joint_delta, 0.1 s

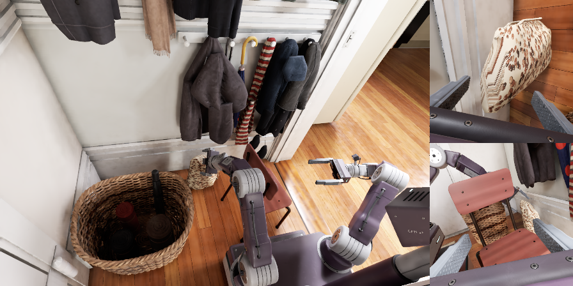R joints 49 44 93 57 105 37, 403 -256 463, 23 96 -17, 97 -24 -4, 110. L joints 0 43 92 126 -11 -50, 644 227 318, 61 16 -78, -79 23 -57, 110. Torso joints 24. Camera -54 459 1309, 62 -24 -75, -24 -96 12

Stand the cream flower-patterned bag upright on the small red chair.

R500501500500500500500 L482516475472479506500
